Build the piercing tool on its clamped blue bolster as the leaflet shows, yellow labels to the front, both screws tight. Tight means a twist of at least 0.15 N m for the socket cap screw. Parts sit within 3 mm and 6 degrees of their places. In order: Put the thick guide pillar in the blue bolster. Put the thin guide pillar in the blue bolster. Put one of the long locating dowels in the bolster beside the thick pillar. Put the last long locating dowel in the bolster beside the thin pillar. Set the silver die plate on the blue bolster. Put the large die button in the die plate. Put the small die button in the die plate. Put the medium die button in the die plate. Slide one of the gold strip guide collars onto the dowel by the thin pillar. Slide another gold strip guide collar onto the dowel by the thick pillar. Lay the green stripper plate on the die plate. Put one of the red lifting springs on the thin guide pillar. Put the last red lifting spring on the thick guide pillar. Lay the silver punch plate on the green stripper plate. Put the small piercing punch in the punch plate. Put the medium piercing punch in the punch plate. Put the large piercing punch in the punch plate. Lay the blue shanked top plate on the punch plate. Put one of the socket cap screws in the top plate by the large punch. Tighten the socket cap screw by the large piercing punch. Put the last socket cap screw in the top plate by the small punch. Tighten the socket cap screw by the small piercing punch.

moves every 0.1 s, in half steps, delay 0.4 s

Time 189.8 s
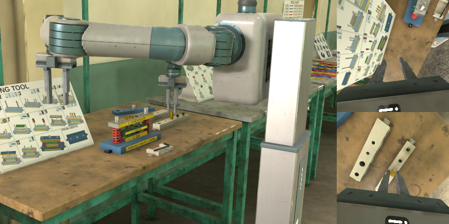C514 R507635765500600500598500482021e585552795 L405594626500600500598500482049e434529546

R482408462
R466404430
R453410401
R443420381e376478483
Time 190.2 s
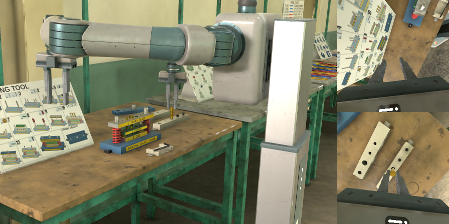C514 R507628765500600500598500482021e586550796 L405594626500600500598500482049e434529546

R436430369e361476475
R435438365
R434442361
R434444361500500500500
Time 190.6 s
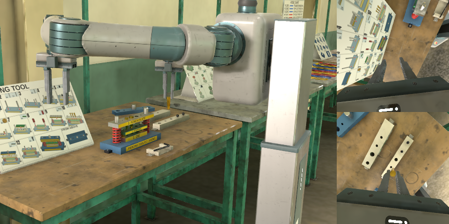C514 R501614754500600500598500482021e578547795 L405594626500600500598500482049e434529546

R433444361
R433448361
R432450360
R434464359501500502500
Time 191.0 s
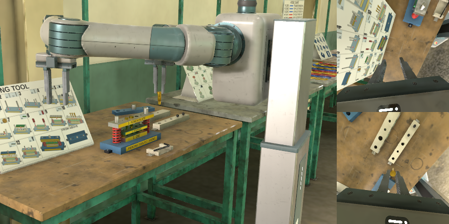C514 R490604733500600500598500482021e556543791 L404594626500600500598500482049e434529546

R434482361e371482398
R445506380
R459530413
R477538447
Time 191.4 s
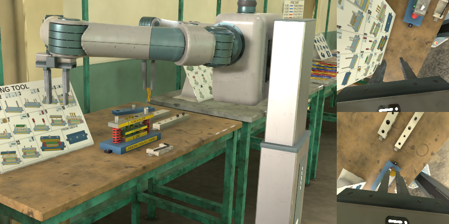C514 R479596711501600501598500481021e532539780 L404594626500600500598500482049e434529546

R490534476
R497522490
R501510497500500500500
hold
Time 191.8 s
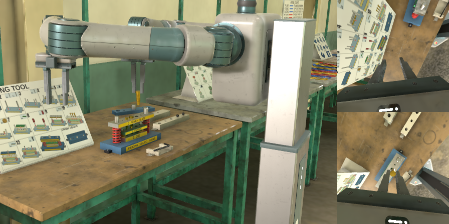C514 R470597693500600501598500482021e514538765 L404595626500600500598500482049e434529546

hold
hold
hold
hold
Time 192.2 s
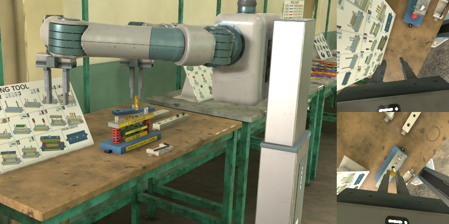C514 R469601691500600501598500482021e511541763 L405594626500600500598500482049e434529546

hold
hold
R504498503
R505498504
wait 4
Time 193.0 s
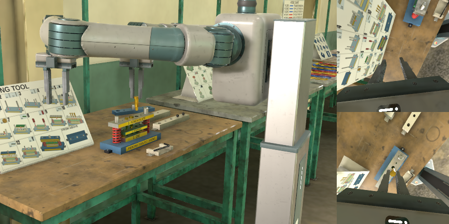C514 R469601691500600501598500482021e511541763 L404594626500600500598500482049e434529546

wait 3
R504508498499500503500
R504520498497500504500
R504530500497500504500
R504534500
R503532501499500503500
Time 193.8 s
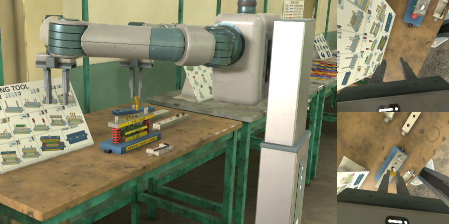C514 R469601691500600501598500482021e512541763 L404594626500600500598500482049e434529546

R503530501
R503536501
R504544500501500502500
R504546500502500504500
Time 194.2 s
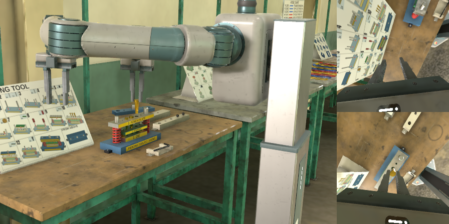C514 R469606691499600500598501482021e513544764 L404594626500600500598500482049e434529546

R504544500
R503538501
R503528501
R501522502
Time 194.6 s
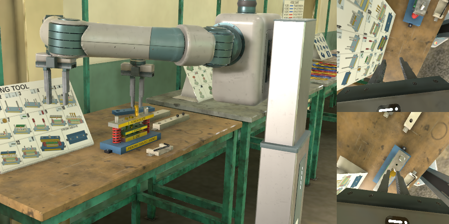C514 R469612691498600500598502482021e513548764 L404594626500600500598500482049e434529546

R503516501499500498500
hold
hold
hold
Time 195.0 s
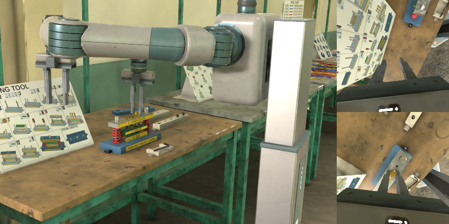C514 R469618691497600501598503482021e514552764 L404594626500600500598500482049e434529546

R503500501500500500540
R503500501500500500540
R503500501500500500537
hold
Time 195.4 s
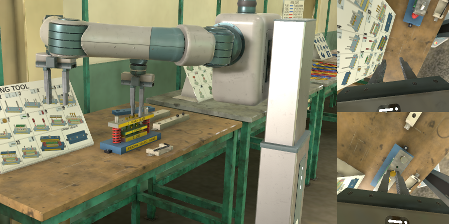C514 R469620691497600500598503482021e514553764 L404594626500600500598500482049e434529546

hold
hold
R503496501
R503482501
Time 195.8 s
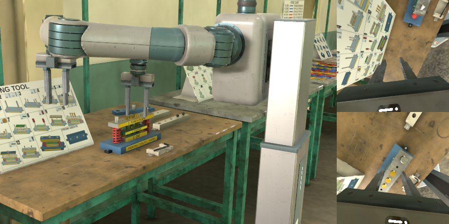C514 R469620691498600500598502482075e514553764 L404594626500600500598500482049e434529546

R502466504500502500500
R501444515500512500500
R499428532500528500500
R497432556498550501500
R496446579498570501500
R494468593498584501500
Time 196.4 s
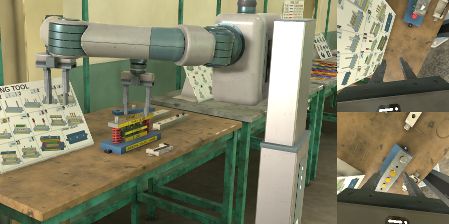C514 R469619691498600500598502481076e514552764 L404594626500600500598500482049e434529546

R493484600498590501500
R493496603497592499500
R493504603497592499500
R493510603498592501500
